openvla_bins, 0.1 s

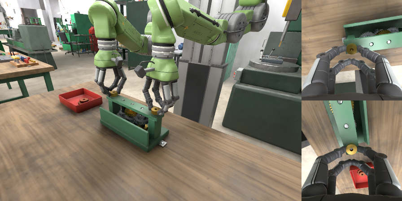R -150 -39 565, -3 90 44, -76 26 -59, 22, tips 18 -19 147, 18 19 146, -18 5 142, -18 -6 142. L 27 19 456, -3 90 44, -67 -35 66, 21, tips 19 18 147, 18 -19 147, -18 -6 142, -18 5 142. Base. Camera 1176, 3 -90 -44

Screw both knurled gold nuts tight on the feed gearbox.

131 128 128 127 167 147 14 128 128 128 128 128 128 128 128 128 128 128 128 129 129 126 127 166 146 13 128 128 128 128 128 128 128 128 128 128 128 128 128 128 128
